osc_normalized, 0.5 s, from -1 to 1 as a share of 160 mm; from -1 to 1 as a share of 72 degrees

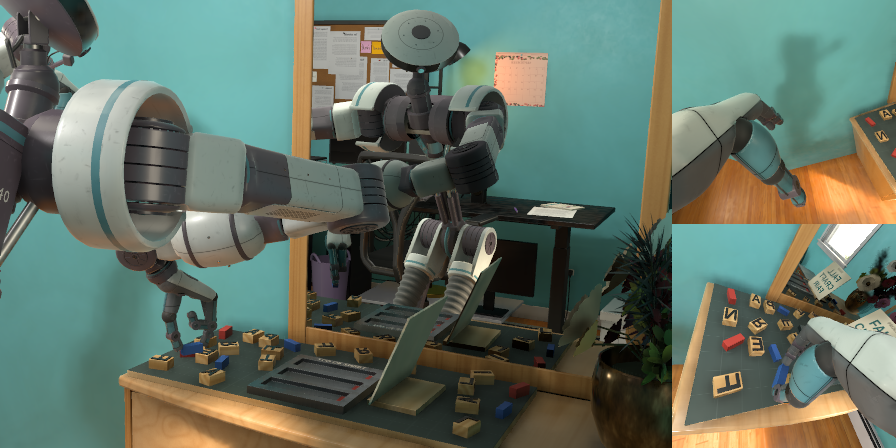R 591 -45 93, 0 0 -100, 73 -68 0, 23, tips 21 27 153, 23 87 154, 9 54 87. L 703 305 485, 0 0 -100, -100 0 0, 119, tips 22 14 152, 30 -130 154, 6 -130 154. Camera -969 -748 649, 95 24 -17, 25 -97 3

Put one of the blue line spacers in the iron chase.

[-0.078, -0.683, 0.025, -0.002, -0.005, 0.257, 0.87, 0.000, 0.000, 0.000, 0.000, 0.000, 0.000, 0.000, -0.001, -0.034, 0.000, 0.000, 0.000, 0.000, 0.000, 0.000, -1.00, 0.000, 0.000, 0.000, 0.000, 0.000, 0.000, 0.000, 0.000, 0.000]
